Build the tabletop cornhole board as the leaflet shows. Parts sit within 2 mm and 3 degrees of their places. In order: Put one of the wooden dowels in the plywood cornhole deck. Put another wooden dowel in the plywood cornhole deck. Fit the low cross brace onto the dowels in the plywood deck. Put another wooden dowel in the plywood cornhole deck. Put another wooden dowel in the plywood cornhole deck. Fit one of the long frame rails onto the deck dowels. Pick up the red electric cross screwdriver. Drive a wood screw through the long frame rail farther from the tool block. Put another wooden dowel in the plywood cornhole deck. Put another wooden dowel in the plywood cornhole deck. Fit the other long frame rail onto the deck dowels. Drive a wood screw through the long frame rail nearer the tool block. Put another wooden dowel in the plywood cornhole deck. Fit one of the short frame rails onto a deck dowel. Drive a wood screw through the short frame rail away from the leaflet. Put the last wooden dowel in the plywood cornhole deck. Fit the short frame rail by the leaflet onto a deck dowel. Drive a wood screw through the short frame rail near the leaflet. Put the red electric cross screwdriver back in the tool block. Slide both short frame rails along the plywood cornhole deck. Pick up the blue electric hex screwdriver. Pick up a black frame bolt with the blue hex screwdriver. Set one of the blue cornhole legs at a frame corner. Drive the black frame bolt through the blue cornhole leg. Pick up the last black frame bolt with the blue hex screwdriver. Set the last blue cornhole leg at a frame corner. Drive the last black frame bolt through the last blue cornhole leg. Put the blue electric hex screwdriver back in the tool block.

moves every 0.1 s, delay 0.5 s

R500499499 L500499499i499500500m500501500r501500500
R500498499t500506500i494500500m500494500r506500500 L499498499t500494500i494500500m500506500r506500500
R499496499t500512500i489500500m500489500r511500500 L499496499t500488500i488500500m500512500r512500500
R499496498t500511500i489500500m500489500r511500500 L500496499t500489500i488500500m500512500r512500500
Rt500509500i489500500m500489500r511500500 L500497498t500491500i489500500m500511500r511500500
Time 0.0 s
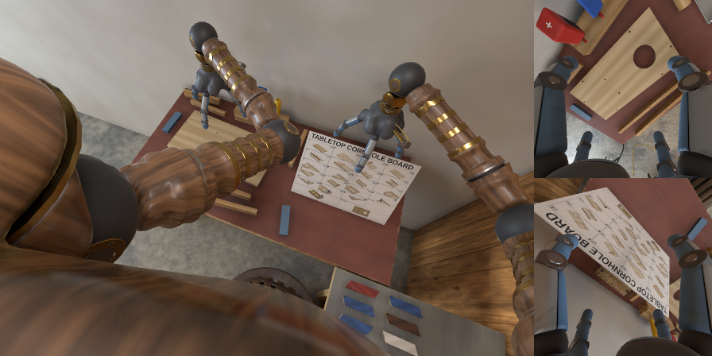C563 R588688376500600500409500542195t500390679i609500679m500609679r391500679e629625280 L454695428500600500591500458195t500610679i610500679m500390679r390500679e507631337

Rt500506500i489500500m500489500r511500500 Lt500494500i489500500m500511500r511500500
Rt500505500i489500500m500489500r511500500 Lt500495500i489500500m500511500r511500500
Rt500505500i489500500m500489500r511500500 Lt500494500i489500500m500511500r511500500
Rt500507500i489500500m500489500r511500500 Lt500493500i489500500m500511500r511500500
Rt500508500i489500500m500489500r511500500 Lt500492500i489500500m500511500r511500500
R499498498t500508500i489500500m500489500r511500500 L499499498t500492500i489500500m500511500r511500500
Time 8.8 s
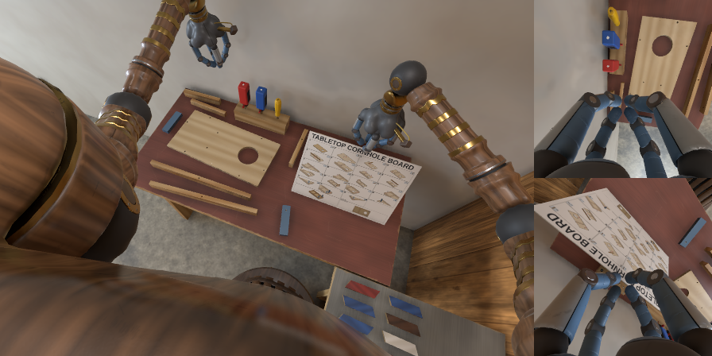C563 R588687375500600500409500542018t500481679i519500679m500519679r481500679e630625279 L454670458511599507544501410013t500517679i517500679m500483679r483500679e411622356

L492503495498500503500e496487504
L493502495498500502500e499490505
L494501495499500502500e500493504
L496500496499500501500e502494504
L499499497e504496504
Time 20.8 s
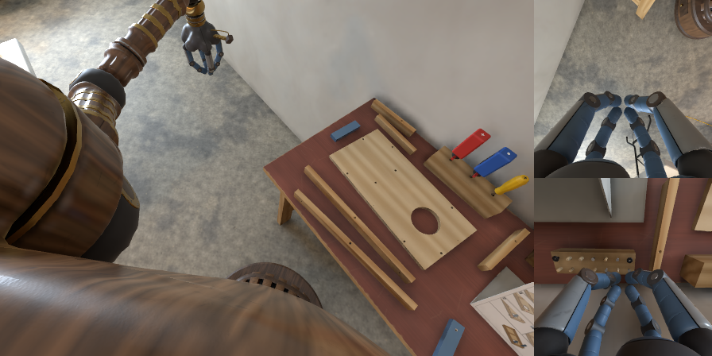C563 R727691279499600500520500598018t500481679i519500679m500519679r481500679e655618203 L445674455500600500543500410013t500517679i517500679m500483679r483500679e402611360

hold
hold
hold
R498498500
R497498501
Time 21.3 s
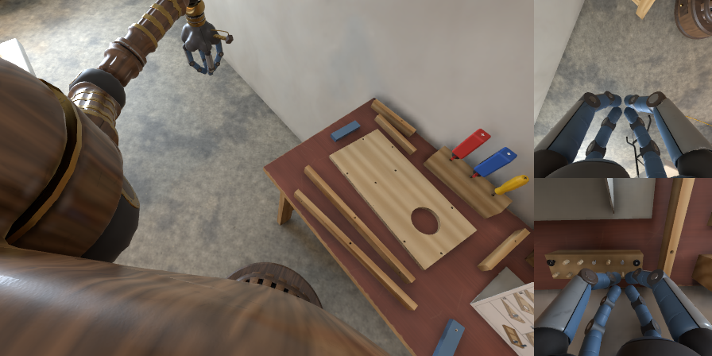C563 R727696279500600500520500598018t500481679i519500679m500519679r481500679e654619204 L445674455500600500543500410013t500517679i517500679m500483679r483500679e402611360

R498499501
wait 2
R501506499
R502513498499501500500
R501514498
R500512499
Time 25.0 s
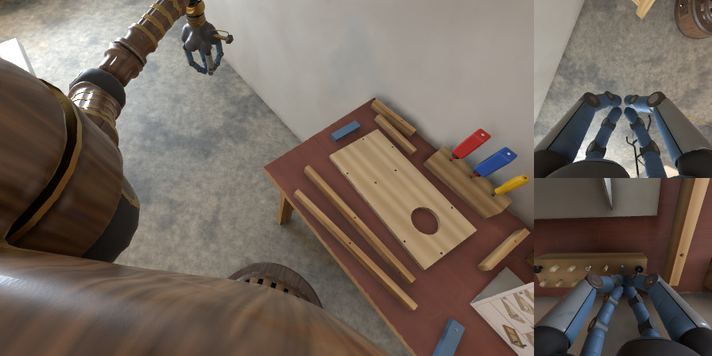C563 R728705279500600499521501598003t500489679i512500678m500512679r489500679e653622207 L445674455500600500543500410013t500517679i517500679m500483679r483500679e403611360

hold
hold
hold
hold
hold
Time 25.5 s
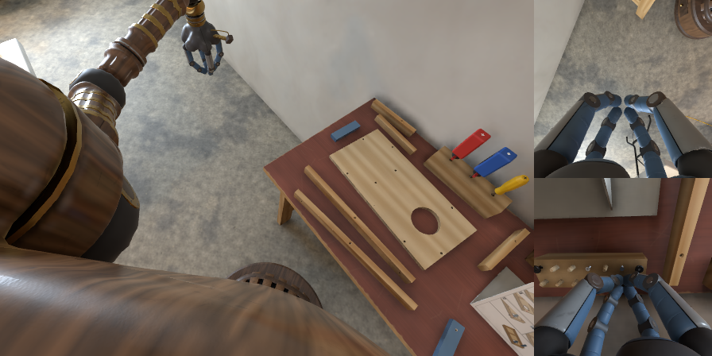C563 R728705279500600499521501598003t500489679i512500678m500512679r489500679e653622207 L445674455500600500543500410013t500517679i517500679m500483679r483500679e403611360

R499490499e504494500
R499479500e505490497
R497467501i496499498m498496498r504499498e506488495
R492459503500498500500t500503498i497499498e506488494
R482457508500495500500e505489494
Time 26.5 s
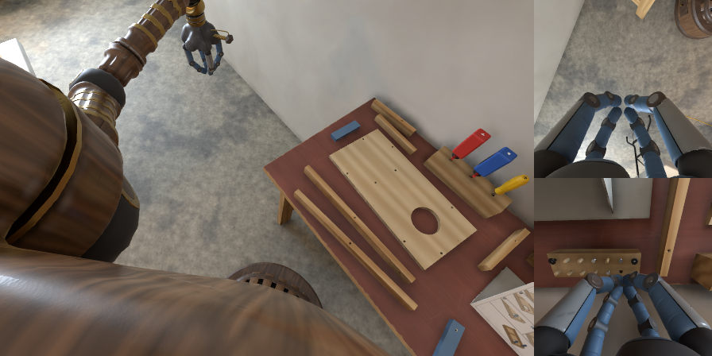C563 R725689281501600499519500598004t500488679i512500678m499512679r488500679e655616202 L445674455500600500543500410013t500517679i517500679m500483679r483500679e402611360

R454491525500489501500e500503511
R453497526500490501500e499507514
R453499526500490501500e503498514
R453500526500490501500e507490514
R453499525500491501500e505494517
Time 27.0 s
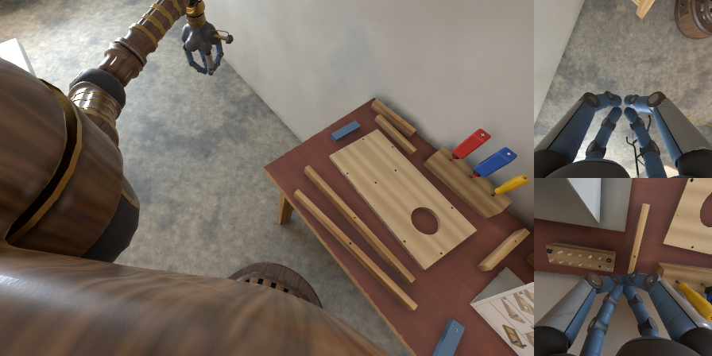C563 R706672292501600500501500600004t500488679i512499678m500512678r488500679e656615201 L445674455500600500543500410013t500517679i517500679m500483679r483500679e403611360

R453500525500491501500e501503522
R454502525500490501500e499506524
R454505525500490501500e498507526
R454508525500490501500e497507527
R455511524501490501500e496508528
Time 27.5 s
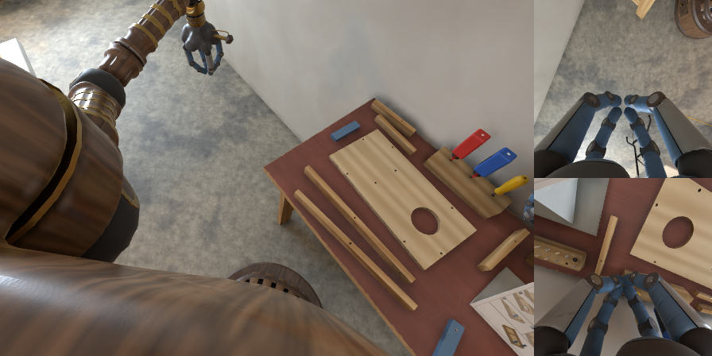C563 R680671307501600499481501598004t500488679i512499678m500512678r489500679e657615207 L445674455500600500543500410013t500517679i517500679m500483679r483500679e403612359

R456514524501491501500e494509528
R457516523500491500500i495500498r505499498e493509530
R457518523500490500500e492509531
R457519523501490501500e491509531
R458518523501491501500i497500498m500496498r504499498
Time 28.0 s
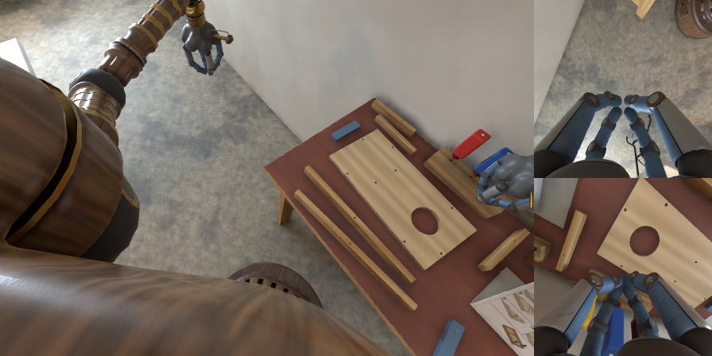C563 R652675323500600499461501592004t500488679i512499678m500512678r489500679e656618220 L445674455500600500543500410013t500517679i517500679m500483679r483500679e403611359

R458519522501491500500i496500497
R457519522501490500500i497500498
R458519523500490500500m501497499
R459519522500490500500m501497498
R462519520501491500500t499504498m500496498e485504531
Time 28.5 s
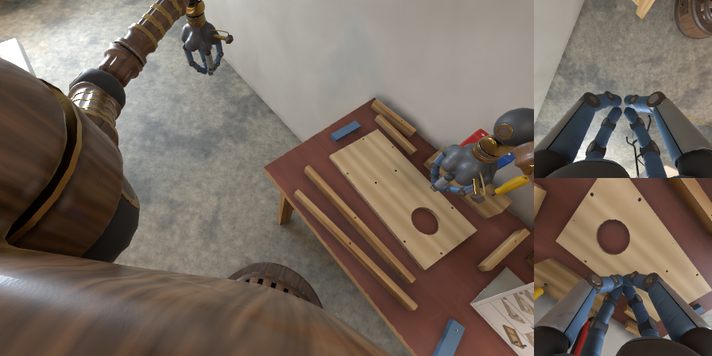C563 R631684336500600499446501584004t500488679i512499678m499512678r488500679e652623236 L445674455500600500543500410013t500517679i517500679m500483679r483500679e403611359

R475520513501494500500i496500498m500495497r505499497e489504520
R488519506t499505497e491506509
R496511501501500501500t499505497
Rt499505497
hold
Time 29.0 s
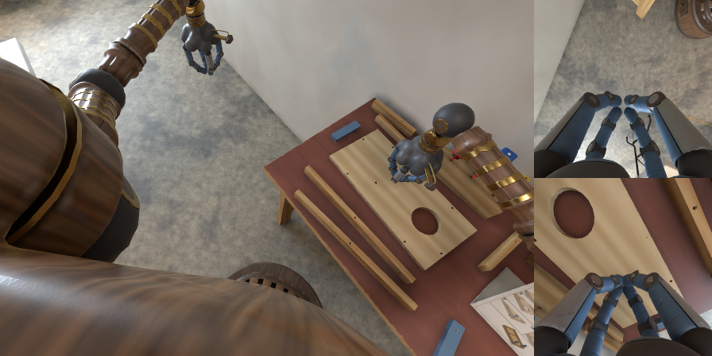C563 R607695349500600499431501573004t500489679i512500678m500512679r488500679e644627254 L445674455500600500543500410013t500517679i517500679m500483679r483500679e403611359

hold
hold
hold
hold
hold
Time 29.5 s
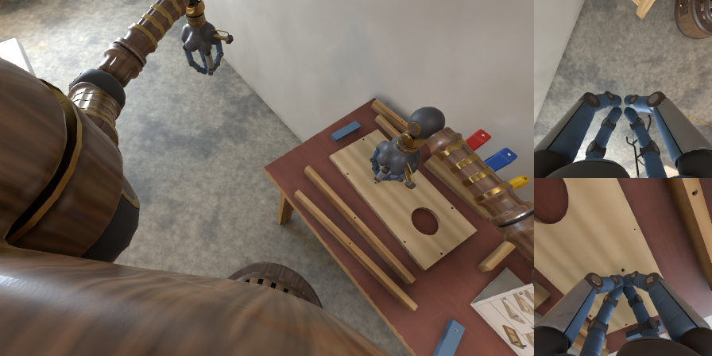C563 R602702352500600499429501570003t500489678i512500678m500512679r489500679e642629256 L445674455500600500543500410013t500517679i517500679m500483679r483500679e403612359

hold
R501500498
R502500497t499504498i495500497
hold
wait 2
R500506498
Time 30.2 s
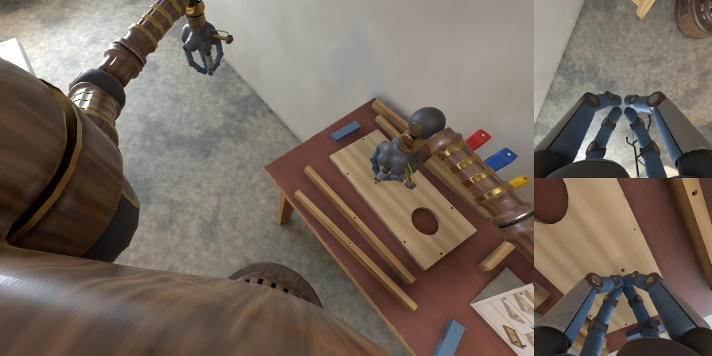C563 R602702352500600499429501570003t500489678i512500678m500512679r489500679e642629256 L445674455500600500543500410013t500517679i517500679m500483679r483500679e403611359

R500512496501500500500
R500512496
R500509497
hold
R500501498
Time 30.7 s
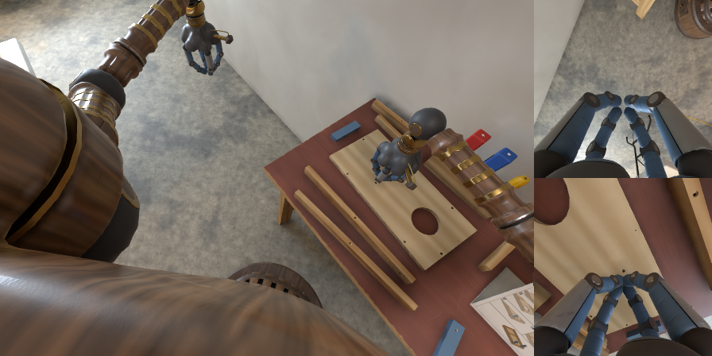C563 R602703352500600499429501570003t500489679i512500678m500512679r489499679e642630255 L445674455500600500543500410013t500517679i517500679m500483679r483500679e403612359

R500502499
R500504499
R501504499
R501504498i496499498m501495497r504500497
R501504498
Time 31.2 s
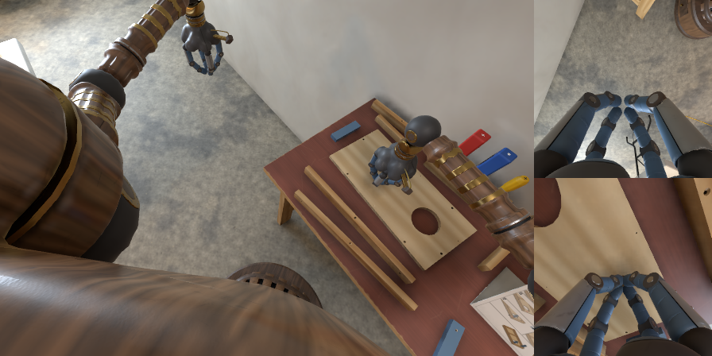C563 R602708351500600500429500570003t500489679i512500678m500512679r489499679e641632253 L445674455500600500543500410013t500517679i517500679m500483679r483500679e403612359

hold
hold
hold
R500495498
R500488498
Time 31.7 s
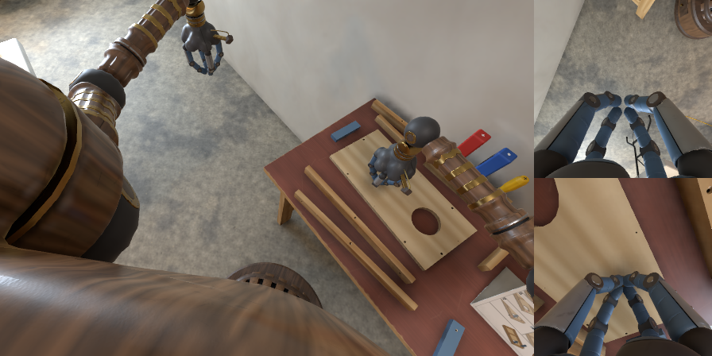C563 R602709351500600500429500570003t500489678i512500678m500512678r489500678e641632253 L445674455500600500543500410013t500517679i517500679m500483679r483500679e403612359

R501484499t499503498i496501498r503500499
R500484499i497501499m500495498
R500490499t499503498
hold
Rt499503499
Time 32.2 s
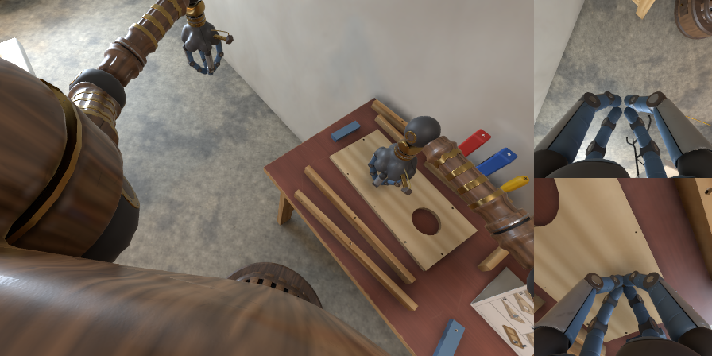C563 R602707351500600500429500570004t500489679i512499678m500512678r489500678e641632253 L445674455500600500543500410013t500517679i517500679m500483679r483500679e403611359

hold
hold
R501505499
R501511499500499500500e499500503
R501512499
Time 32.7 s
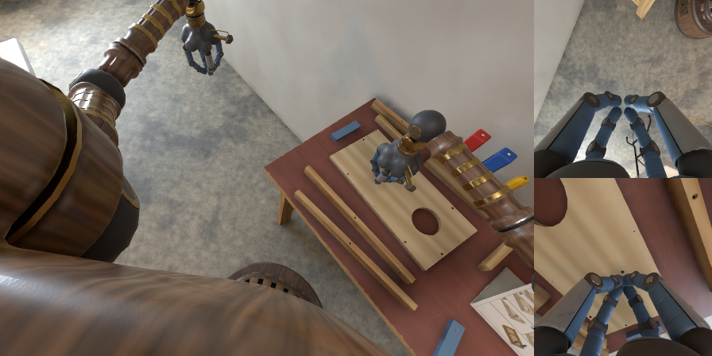C563 R602702351500600500429500570004t500489678i512499678m500512679r488500678e642630254 L445674455500600500543500410013t500517679i517500679m500483679r483500679e403611359

R501509499
R500505499
hold
R500501499
R500503498
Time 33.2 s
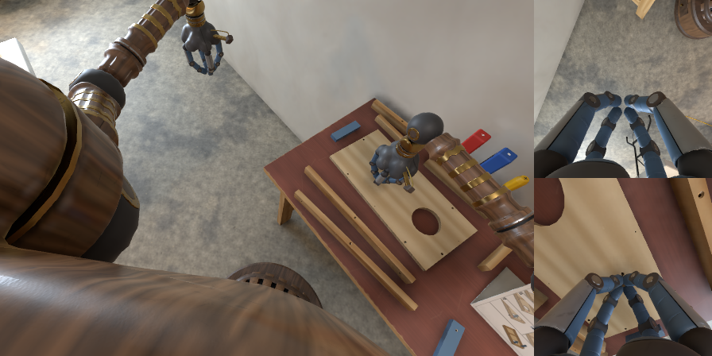C563 R602706351500600500428500570004t500489679i512500679m500512679r488500678e642631254 L445674455500600500543500410013t500517679i517500679m500483679r483500679e403611359

R501504498
R501504499
hold
hold
R500502499t499506496i492501495m500492495r506501497
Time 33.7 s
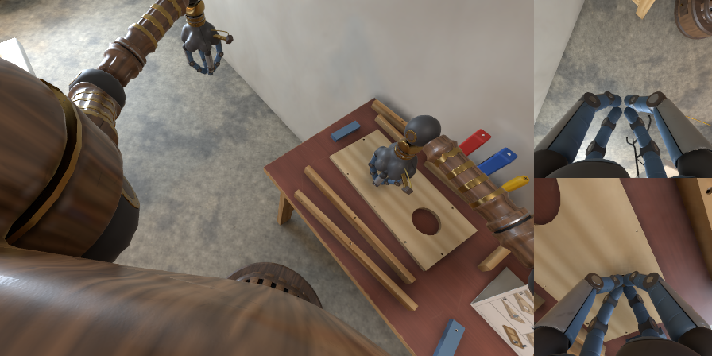C563 R602708351500600500428500570004t500489679i512500679m500512679r488500678e641631254 L445674455500600500543500410013t500517679i517500679m500483679r483500679e403611359

R500503499t499514491i480501487m499481488r517501490
R500505499t499523484i468501476m500469477r530501479
R500507499t499526481i464501471m500464471r535501473
Rt499526481
Rt499525482
Rt499525482
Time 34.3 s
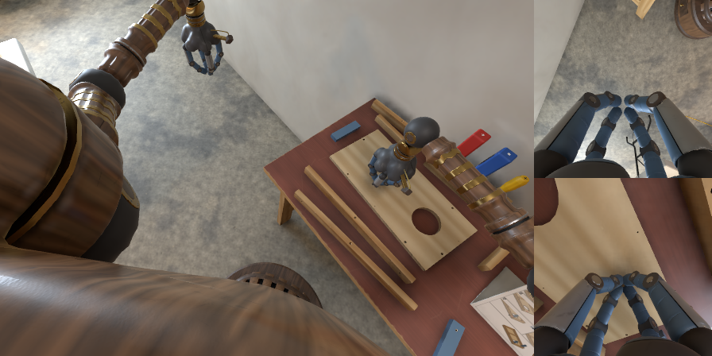C563 R603710351500600500428500570003t500489679i512499678m500511678r489500678e641632254 L445674455500600500543500410013t500517679i517500679m500483679r483500679e403611359

Rt499525482
Rt499520487i472501480m500472480r526500482
R500502500t500507496i490500494m500490494r509500495
R500500500t500499500i501500500m500501500r499500500
R500499499t500499500i501500500
R500497499t500499499i501500499m500502499r498500499
R500492499m500501499
R500488499t500500499
R500491499
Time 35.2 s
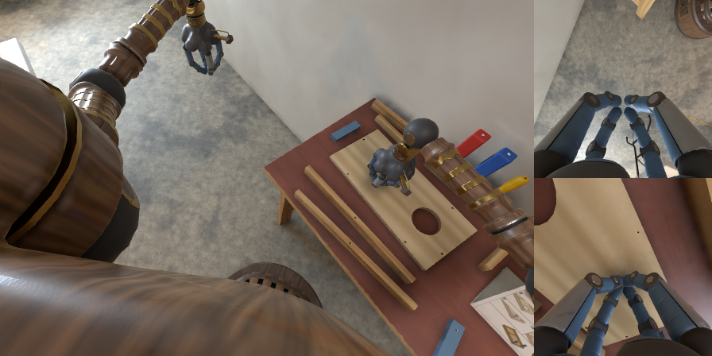C563 R603710351500600500428500570003t500489678i512499678m500511678r490500678e640632254 L445674455500600500543500410013t500517679i517500679m500483679r483500679e403611359

Rt500499501i500500501m500501501r498500501
Rt500498501i501501502m500502502
Rr498500502
Rt500502501i499501501m500499501r500500501
R500499498t500504500i495500500m500495500r504500500
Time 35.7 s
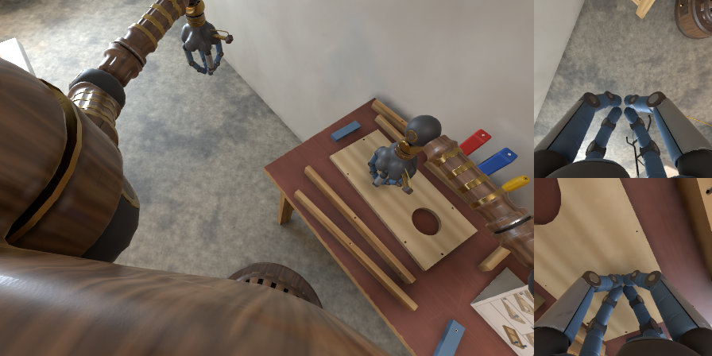C563 R602707351500600500428500570007t500487678i514499677m500513677r487500677e641631254 L445674455500600500543500410013t500517679i517500679m500483679r483500679e403611359

Rt500505500r505500500
Rt500506500i494500500m500494500r505500500
R501499499i493500499m500494499r506500499
Rt500503498i496500498m500497498r503500498
Rt500507496i491500495m500491495r509500496
R500500499i491500495
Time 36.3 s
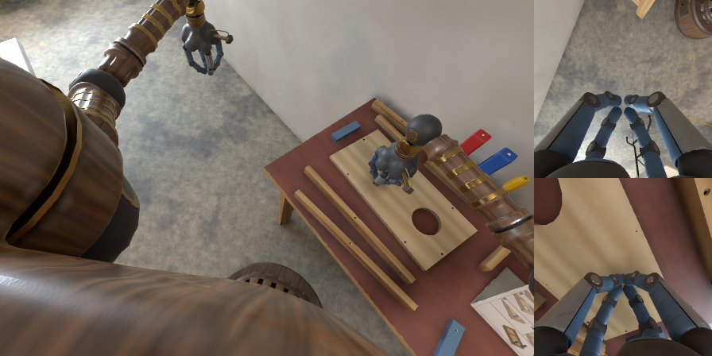C563 R602707351500600500428500570005t500488679i513500680m500513680r487500679e641631254 L445674455500600500543500410013t500517679i517500679m500483679r483500679e403611359

R500501499
R500502498m500491496
R500503498
R500503499t500505497i493501496r508500496
R501504499t500507496i490502495m500488494r511500494
R501508499t500508496i490501495r512499494
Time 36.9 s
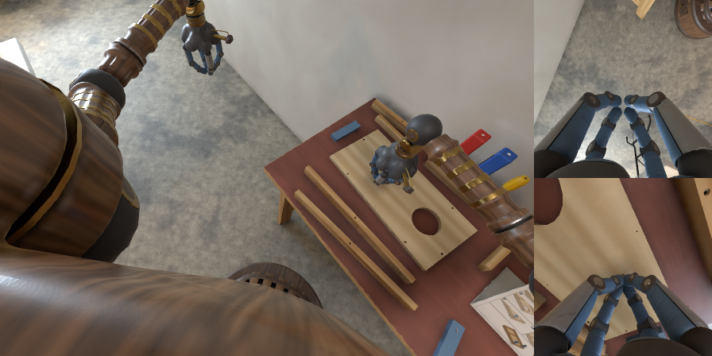C563 R602707351500600500428500570002t500490680i511501680m500512680r489500680e641631254 L445674455500600500543500410013t500517679i517500679m500483679r483500679e403611359

R500511500m500491495r509499495
R500515500r508500496
R500517499m500491495
R500517499
Rt500509495i487500493m501489494r510499494
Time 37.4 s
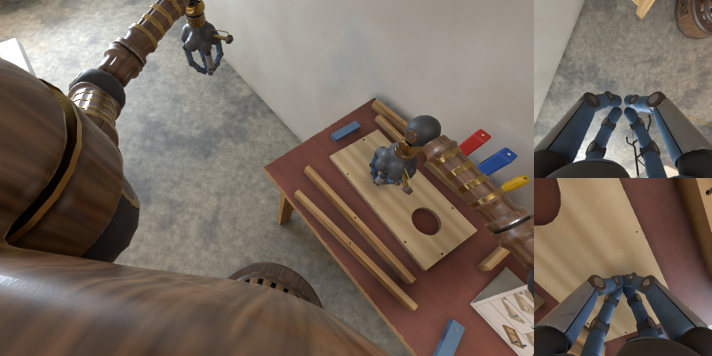C563 R603708351500600500428500570000t500492679i508500679m500509679r492500679e641632254 L445674455500600500543500410013t500517679i517500679m500483679r483500679e403611359

Rt500510495i485500492m501488494r511499494
Rt500511494i484500491m501487493r512499493
Ri483500490m501486492r513499492
Rt500512493i482500489m501484491r514500491
R500511499t500510495i486500492m501488493r511500494
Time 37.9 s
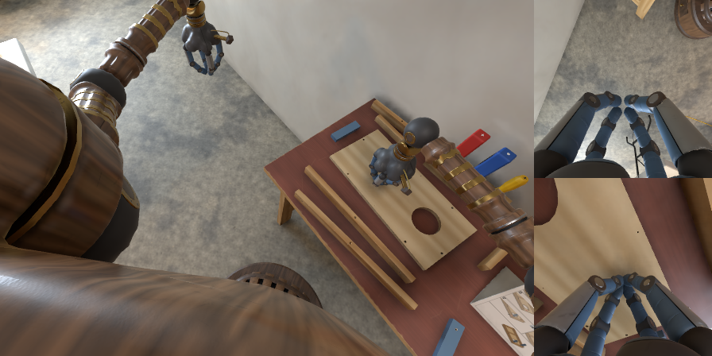C563 R603710352500600500428500570000t500490680i511500681m499509679r492501679e641633255 L446674456500600500543500410013t500517679i517500679m500483679r483500679e404611360

R500498499t500503498i495500498m500496498r504500498e502497502
R501482498t500499500i501500500m500501500r499500500e507492501
R509465492500502500500t500498500r498501500e512488495
R519455486500505500500t500496500i504500500m499503500r496501500e515485488
R526455481500507501500t500492499i508500499m500507499r492501499e516486482
R531459478500508501500i507500499m500507499e516487479
R533463478500509500500t500496499i505500499r494500500e516487479
R535465477499509500500
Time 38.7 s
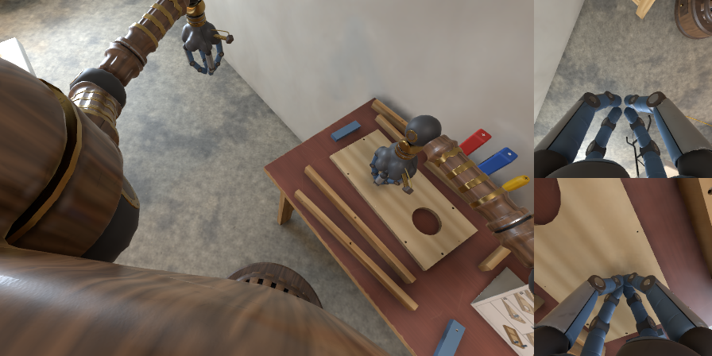C563 R603704350500600500429500570002t500489680i511500680m500511680r490499679e643629252 L445674455500600500543500410013t500517679i517500679m500483679r483500679e403611359

R538469476499508500500e519477476
R540474474500507500500e522470473
R542481471500509500500e516478470
R543488470499510501500e508491469
R545494470499510500500m501500500e504496469
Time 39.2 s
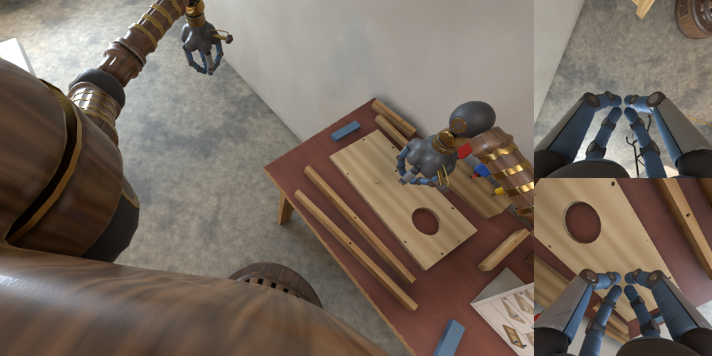C563 R618682340500600501440499580017t500481679i519500679m499518679r482500678e652622240 L445674455500600500543500410013t500517679i517500679m500483679r483500679e403611359

R545499470500509500500e503496469
R544500470500509500500
R545499470499509500500
R545499470499508499500
R544500471500508499500e500494477
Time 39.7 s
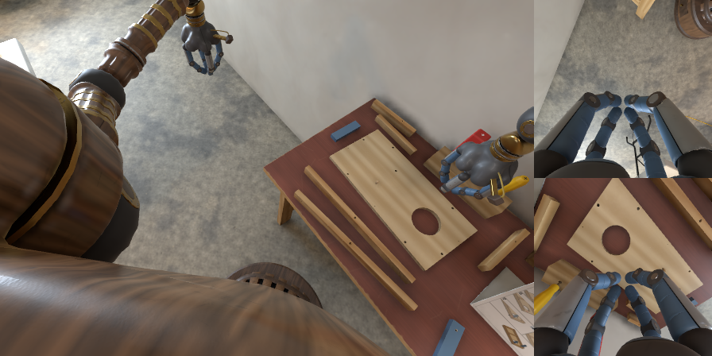C563 R641671325500600500454499589018t500481679i519500679m499519679r481500679e659613220 L445674455500600500543500410013t500517679i517500679m500483679r483500679e403612359

R544500471500509500500e500493478
R545500470500509500500e499494481
R544500470500508499500e499495483
R543499470500508499500e500494486
R543499470500509499500e500494488
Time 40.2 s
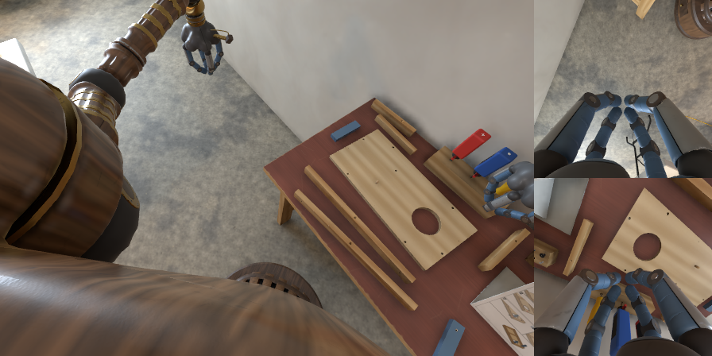C563 R666671309500600500470500595018t500481679i519500679m500519679r481500679e659611203 L445674455500600500543500410013t500517679i517500679m500483679r483500679e403611359

R544499470500509499500e501493491
R544499470500508499500e502493495
R544499471500508499500e502492496
R544500471500509499500e503492498
R542503471500509499500e503494501
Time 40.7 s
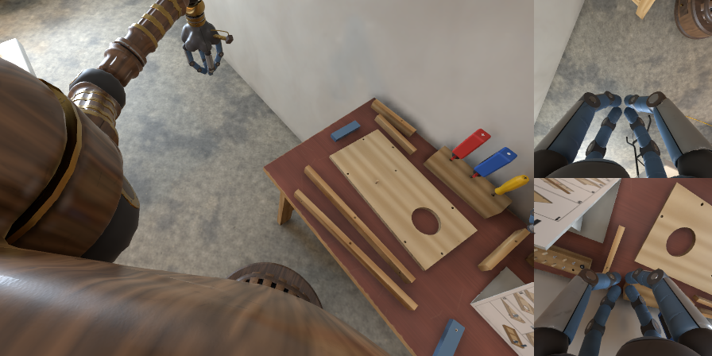C563 R691671292499600500486499599018t500481679i519500679m500519679r481500679e658608192 L445674455500600500543500410013t500517679i517500679m500483679r483500679e403611360

R535515475500510499500e501501504
R527529482500510499500e497514510
R514541490499509499500
R503546498499508499500
R498538500
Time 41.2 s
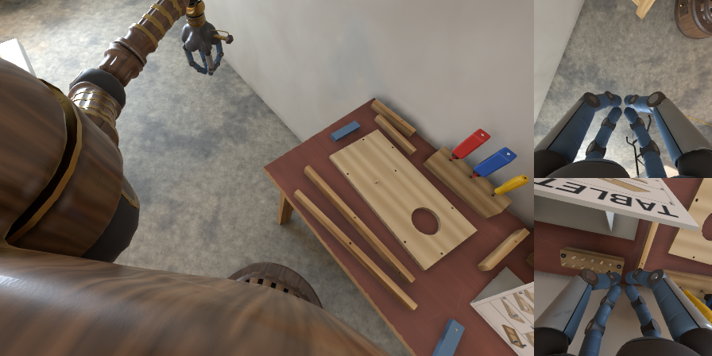C563 R716672276499600500503500600018t500481679i519500679m500519679r481500679e658604189 L445674455500600500543500410013t500517679i517500679m500483679r483500679e403611360

R497527501500501498500
R497513500
R498503500
hold
hold
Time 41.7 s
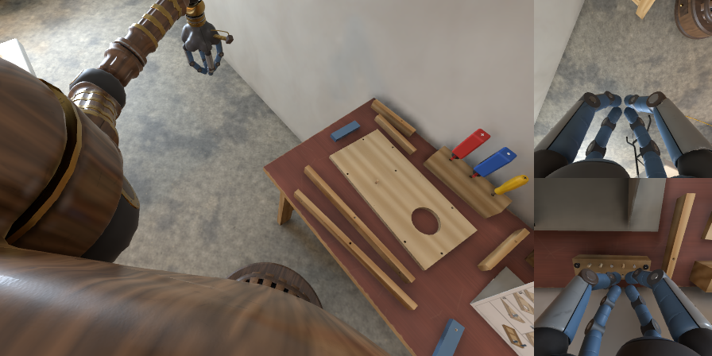C563 R726691269498600500519500598018t500481679i519500679m500519679r481500679e655614193 L445674455500600500543500410013t500517679i517500679m500483679r483500679e402611360

hold
hold
hold
R497499500
hold
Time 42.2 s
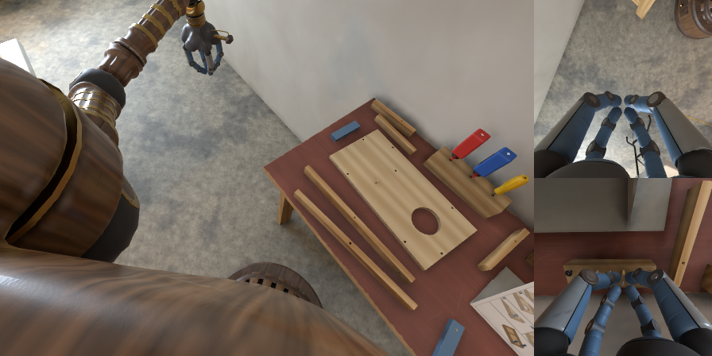C563 R726696269500600500520500598018t500481679i519500679m500519679r481500679e654616194 L445674455500600500543500410013t500517679i517500679m500483679r483500679e403611360

hold
R499498500
hold
R499500500
R499506498500501500500
R499511497
R499513497
R499511499
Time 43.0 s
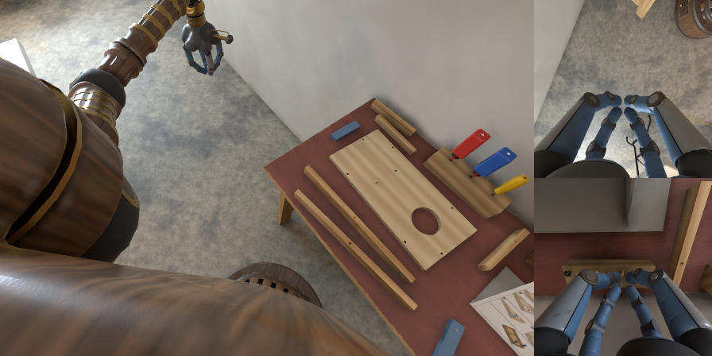C563 R726696270500600500520500598018t500481679i519500679m500519679r481500679e654616194 L445674455500600500543500410013t500517679i517500679m500483679r483500679e403611360

R499510500
R499509499
R499505499
Re502497502
hold
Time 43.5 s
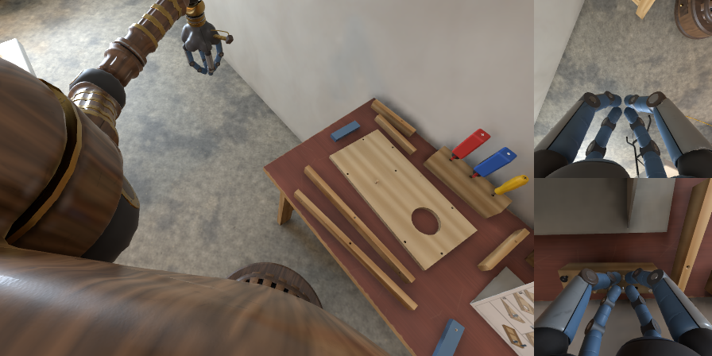C563 R726702269500600500520500598018t500481679i519500679m500519679r481500679e653618195 L445674455500600500543500410013t500517679i517500679m500483679r483500679e402611360

hold
Rt500503500i498500500m500497500r502500500
Rt500505500i495500500m500495500r505500500
Rt500505500m500495500
Rt500505500i495500500m500494500r505500500
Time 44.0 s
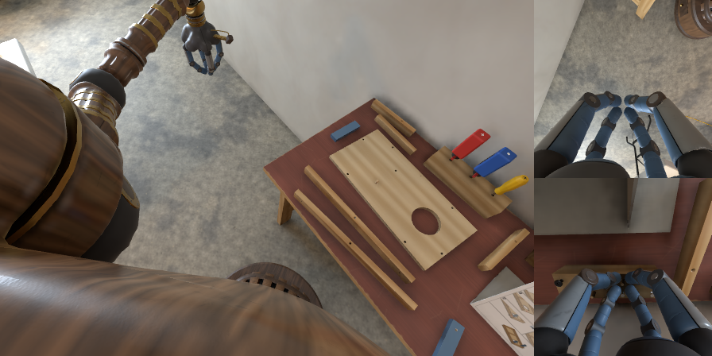C563 R726705269500600500520500598018t500481679i519500679m500518679r481500679e653619195 L445674455500600500543500410013t500517679i517500679m500483679r483500679e403611360

Rt500505500i495500500m500494500r505500500
Rt500505500i495500500m500494500r505500500
Rt500500499i494500499m500499499r506500499
Ri499500499r507500499
Rt500506497i494500497m500492496r505500497
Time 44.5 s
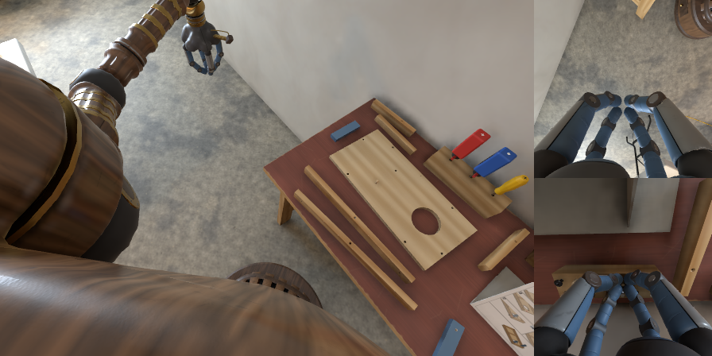C563 R726705269500600500520500598007t500487679i515500679m500513679r486500679e653618195 L445674455500600500543500410013t500517679i517500679m500483679r483500679e403611360

Rt500508497i492500495m500490495r507500495
Rm500490496
Rr507500496
hold
Rr506500497
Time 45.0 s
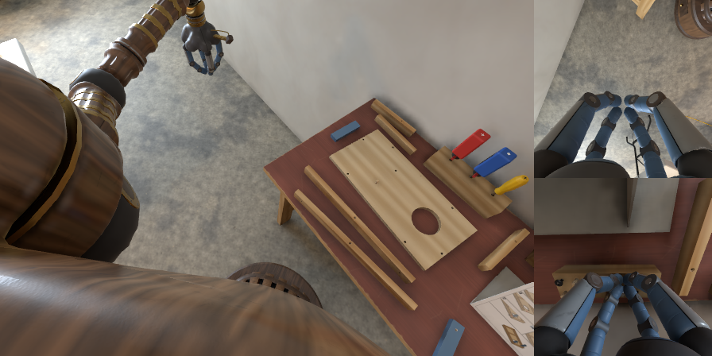C563 R726704269500600500520500598005t500488679i513500680m500512679r490500680e653618195 L445674455500600500543500410013t500517679i517500679m500483679r483500679e403611360

hold
hold
hold
R499491499
R499480499
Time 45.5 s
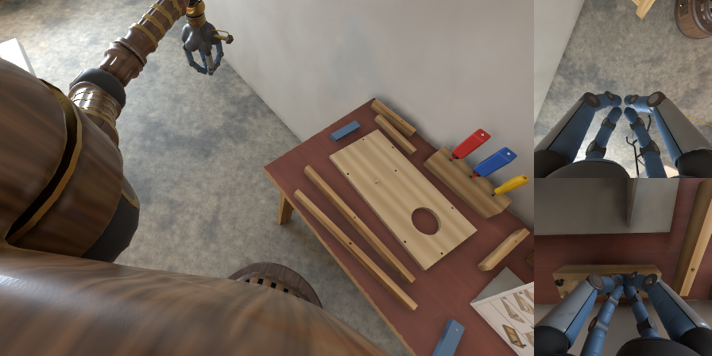C563 R726704269500600500520500598002t500489679i512500680m500511680r490500679e653618195 L445674455500600500543500410013t500517679i517500679m500483679r483500679e403611360

R500467499
R499457499
R499451500500498500500i493500496m500490494r505501497e509479494
R497450502500496501500e511476496
R488456510500495501500e509482501
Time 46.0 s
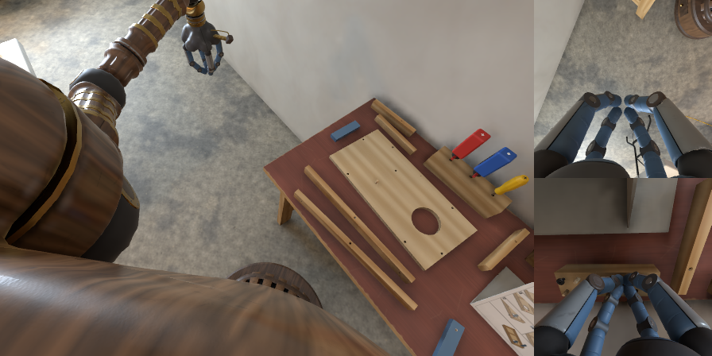C563 R726700269500600500521500598003t500489680i512500679m500511680r490500679e653617194 L445674455500600500543500410013t500517679i517500679m500483679r483500679e402611360

R477466520500495501500e505490504
R468480528500495500500e504497509
R462493533500495500500e502504514
R460499535500496501500e501507518
R461500535500496501500e502507520
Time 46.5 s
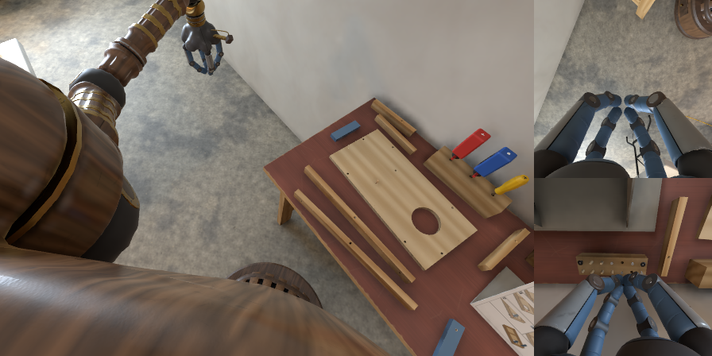C563 R724675271500600500516500599002t500489680i512500679m500511680r490500679e657607190 L445674455500600500543500410013t500517679i517500679m500483679r483500679e403611360

R461500535500496501500t500507496i493500497r505500498e502507521
R461499535501496501500e502506523
R461499534501495500500e502505524
R461499534500495500500e502505527
R461499534500496501500e501505530
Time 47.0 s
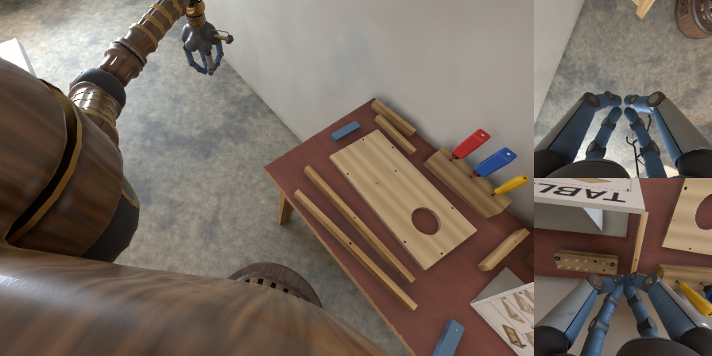C563 R704671289500600500507500600002t500489680i512500679m500511680r490500679e658609195 L445674455500600500543500410013t500517679i517500679m500483679r483500679e403611360

R461499534500496501500e501504531
R461500534500496500500e500504532
R461499534501496500500e499504533
R462499534501496501500e499502534
R462499534500496501500e498501536
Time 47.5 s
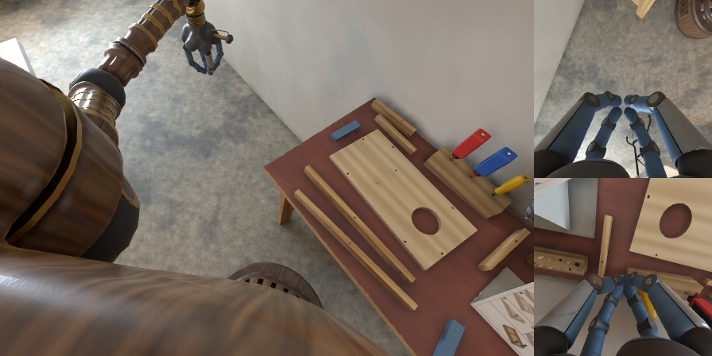C563 R683670309500600500499500600002t500489679i512500680m500511680r490500679e659612208 L445674455500600500543500410013t500517679i517500679m500483679r483500679e403611360

R461499534500495500500e496501538
R461501534501495500500e495501538
R462506533501495500500
R464511532501495500500
R465518531500496500500
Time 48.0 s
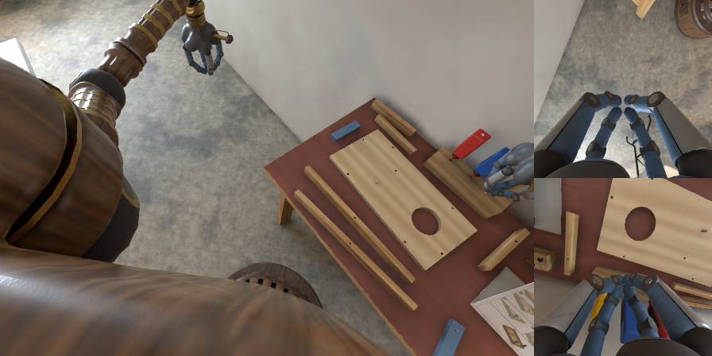C563 R662671329500600500491500600002t500489679i512500680m500511680r490500679e659614225 L445674455500600500543500410013t500517679i517500679m500483679r483500679e403611359

R467525529500497500500e486508534
R470530526501496500500e485509530
R472533524501496500500e483511527
R474535523501496500500e482512526
R476535521501496500500e482511524
